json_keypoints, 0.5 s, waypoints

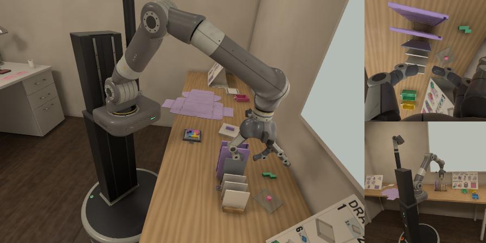R 657 117 189, 0 0 -100, 73 68 0, 30, tips 0 -28 158, 30 125 157, 0 26 161, -30 125 157. Base. Camera 815 -460 655, -55 66 -52, 75 66 6
{"arm": {"points": [657.5, 116.9, 309.1, 638.6, 99.7, 189.2, 675.4, 133.8, 189.0], "thumb": [0.0, -27.7, 158.0], "index": [30.3, 124.7, 157.0], "middle": [0.0, 25.8, 160.6], "ring": [-30.3, 124.6, 156.9]}, "base": [0.0, 0.0, 0.000]}

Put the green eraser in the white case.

{"arm": {"points": [698.6, 193.1, 301.0, 698.5, 168.3, 180.9, 698.4, 218.6, 181.0], "thumb": [0.0, -28.2, 158.0], "index": [30.3, 124.7, 157.2], "middle": [0.0, 25.9, 160.6], "ring": [-30.3, 124.7, 156.8]}}
